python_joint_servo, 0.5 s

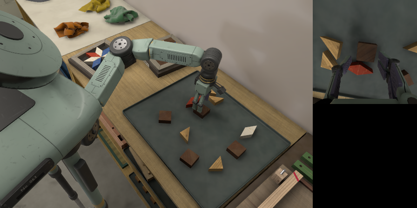R joints -15 106 84 93 74 95 16, 668 -289 65, 0 0 -100, -100 9 0, 68. Torso joints 610. Base. Camera -35 -512 882, 54 36 -76, 55 -83 -1
arm.servo_j([-0.265, 1.846, 1.465, 1.625, 1.293, 1.659, 0.277])
arm.gripper.move(0.068)
torso.move(0.610)
base.move(0.000, 0.000, 0.000)

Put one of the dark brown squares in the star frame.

arm.servo_j([-0.250, 1.837, 1.458, 1.625, 1.302, 1.666, 0.395])
